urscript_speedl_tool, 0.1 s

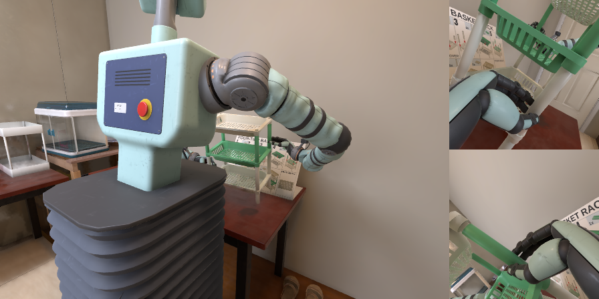R 213 194 967, -97 -14 20, 22 -16 96, 12, tips 14 24 105, 21 47 106, 6 49 106. L -65 345 1004, 30 37 -88, -95 14 -27, 10, tips 13 -26 104, 20 -49 105, 5 -49 105. Base. Camera 1109, 0 24 97, 100 -2 0

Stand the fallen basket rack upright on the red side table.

speedl(in_tool([-0.031, 0.031, -0.010, -0.05, 0.15, 0.38]), a=5) # right
rq_move(255) # right
set_thumb([0.000, 0.000, 0.000]) # right
set_index([0.000, 0.000, 0.000]) # right
set_middle([0.000, 0.000, 0.000]) # right
speedl(in_tool([0.027, 0.021, 0.005, -0.07, 0.26, -0.34]), a=5) # left
rq_move(255) # left
set_thumb([0.000, 0.000, 0.000]) # left
set_index([0.000, 0.000, 0.000]) # left
set_middle([0.000, 0.000, 0.000]) # left
set_base([0.000, 0.000, 0.00])
